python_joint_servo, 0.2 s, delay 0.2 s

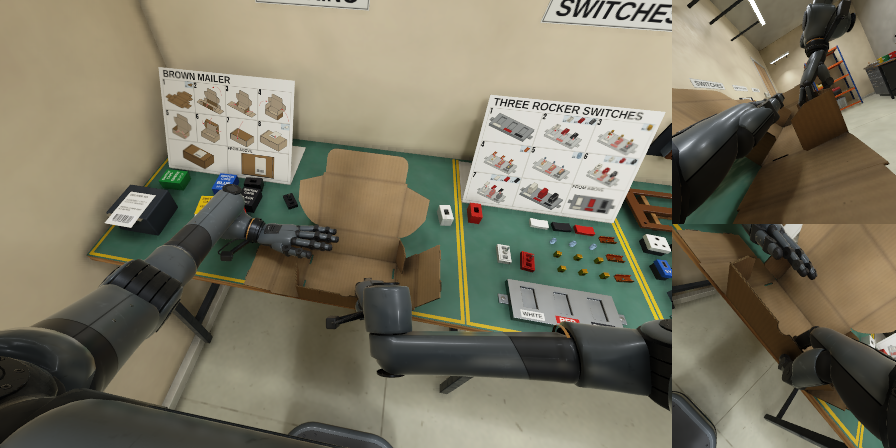R joints 44 41 -92 116 15 -73 88, 388 -9 849, -18 -8 -98, 96 22 -19, 29, tips 29 68 109, 29 105 124, 6 122 121, -18 107 121. L joints 32 25 -16 40 110 -90 -98, 515 160 833, -15 -63 -76, -13 78 -61, 29, tips 58 -103 74, 33 -143 97, 6 -153 101, -22 -145 96. Torso joints 767. Base. Head 10 52. Camera 119 13 1515, 61 11 -79, 17 -98 0
right.servo_j([0.768, 0.708, -1.611, 2.029, 0.262, -1.276, 1.533])
right.gripper.move(0.029)
right.move_thumb(0.029, 0.068, 0.109)
right.move_index(0.029, 0.105, 0.124)
right.move_middle(0.006, 0.122, 0.121)
right.move_ring(-0.018, 0.107, 0.121)
left.servo_j([0.562, 0.441, -0.278, 0.703, 1.916, -1.562, -1.705])
left.gripper.move(0.029)
left.move_thumb(0.058, -0.103, 0.074)
left.move_index(0.033, -0.143, 0.097)
left.move_middle(0.006, -0.153, 0.101)
left.move_ring(-0.022, -0.145, 0.096)
torso.move(0.767)
base.move(0.000, 0.000, 0.000)
head.move(0.175, 0.907)

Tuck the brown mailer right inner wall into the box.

right.servo_j([0.779, 0.697, -1.600, 1.997, 0.351, -1.260, 1.496])
right.gripper.move(0.014)
right.move_thumb(0.029, 0.073, 0.104)
right.move_index(0.029, 0.106, 0.123)
right.move_middle(0.006, 0.117, 0.124)
left.servo_j([0.428, 0.471, -0.278, 0.899, 1.922, -1.519, -1.665])
left.gripper.move(0.028)
left.move_middle(0.006, -0.152, 0.102)
left.move_ring(-0.022, -0.144, 0.097)
torso.move(0.766)
